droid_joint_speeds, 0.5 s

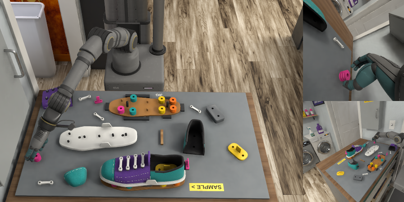R joints 20 46 -4 60 -26 29 15, 648 -291 903, 3 -34 -94, 90 -39 17, 42, tips 12 12 104, 18 66 105, 3 67 105. Torso joints 442. Base. Camera 1359 125 1997, -67 0 -75, -1 100 1

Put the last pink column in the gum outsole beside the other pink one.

[-0.01, 0.03, -0.02, 0.02, -0.01, -0.05, 0.03, 0.64, 0.000, 0.015, 0.000, 0.000, -0.013, 0.002, 0.000, -0.010, 0.000, 0.000, 0.000, 0.000, 0.000]
